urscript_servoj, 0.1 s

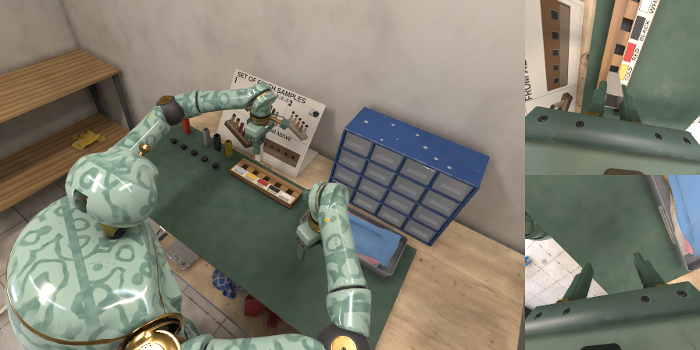R joints 115 35 -90 96 -118 121 110, 505 -162 162, -1 0 -100, 100 0 -1, 66. L joints 113 35 -91 70 -126 124 106, 595 257 160, 0 0 -100, -92 -40 0, 20. Torso joints 274. Base. Camera 137 -433 884, 40 57 -72, 85 -53 5
servoj([2.0157, 0.6175, -1.5662, 1.6739, -2.0552, 2.1117, 1.9246]) # right
rq_move(101) # right
servoj([1.9793, 0.6183, -1.5842, 1.2298, -2.1908, 2.1685, 1.8468]) # left
rq_move(208) # left
set_torso([0.274])
set_base([0.000, 0.000, 0.0000])

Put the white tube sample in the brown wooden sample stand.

servoj([1.9551, 0.4756, -1.5739, 1.1176, -2.1910, 2.1487, 1.8763]) # left
rq_move(223) # left
set_base([0.000, 0.000, -0.0001])
